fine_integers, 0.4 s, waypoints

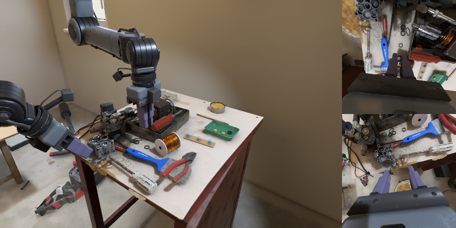R 302 -16 89, 5 58 -81, 100 -9 0, 50. L 370 170 105, 0 0 -100, 1 100 0, 13. Base. Camera 768 -255 440, -51 72 -47, 81 59 1
30172,-1553,8933,-19573,-17917,-6300,4999,36976,17030,10530,187,31401,72,1312,0,0,0

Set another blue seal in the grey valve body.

30364,-2062,9096,-19527,-17920,-6262,4999,31462,9787,8858,353,31430,74,1245,-21,-49,-1
